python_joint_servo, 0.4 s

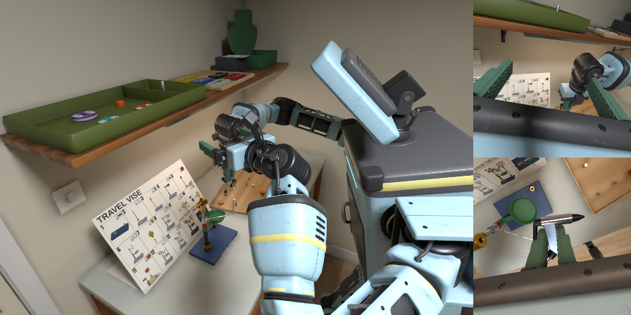R joints 115 24 -90 88 -85 97 92, 505 -113 272, 6 -7 -100, -47 -88 4, 14. L joints 95 52 -46 132 56 -53 -133, 450 105 526, 73 -67 -7, -68 -74 1, 110. Torso joints 494. Base. Camera 294 649 782, 20 -85 -48, -98 -21 -4
right.servo_j([1.999, 0.422, -1.573, 1.537, -1.476, 1.695, 1.600])
right.gripper.move(0.014)
left.servo_j([1.662, 0.907, -0.808, 2.312, 0.981, -0.927, -2.317])
left.gripper.move(0.110)
torso.move(0.494)
base.move(0.000, 0.000, 0.000)

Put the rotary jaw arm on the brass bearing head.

right.servo_j([1.981, 0.324, -1.649, 1.434, -1.539, 1.647, 2.028])
right.gripper.move(0.000)
left.servo_j([1.657, 0.907, -0.810, 2.311, 0.978, -0.924, -2.317])
torso.move(0.495)
